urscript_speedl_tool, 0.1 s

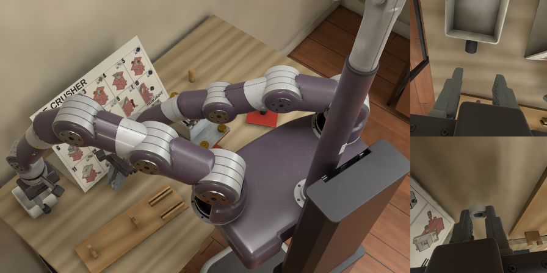R -279 1321 731, -37 86 -34, 73 4 -69, 21. L -444 1244 643, 1 100 0, 73 0 68, 44. Base. Camera 1364, 0 83 56, 100 0 0

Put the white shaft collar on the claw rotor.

speedl(in_tool([0.062, -0.010, -0.217, 0.33, 0.59, -0.83]), a=5) # right
rq_move(253) # right
speedl(in_tool([0.000, 0.000, 0.000, 0.00, 0.00, 0.00]), a=5) # left
rq_move(136) # left
set_base([0.000, 0.000, 0.00])
